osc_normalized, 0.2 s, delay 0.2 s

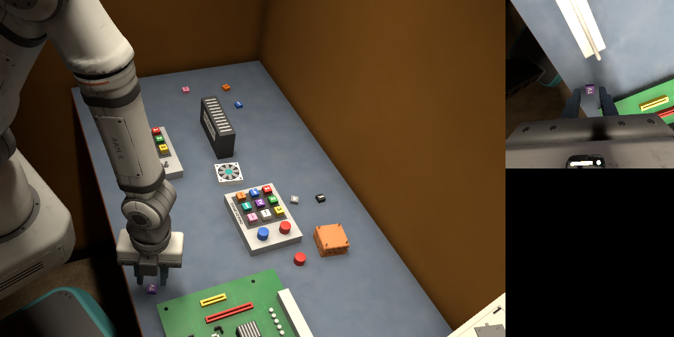R 226 -267 38, 0 1 -100, 75 -66 -1, 32. Camera -57 -707 880, 54 45 -71, 73 -68 12

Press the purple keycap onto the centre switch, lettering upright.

[-0.003, -0.002, -0.039, 0.000, 0.000, 0.000, 0.42]
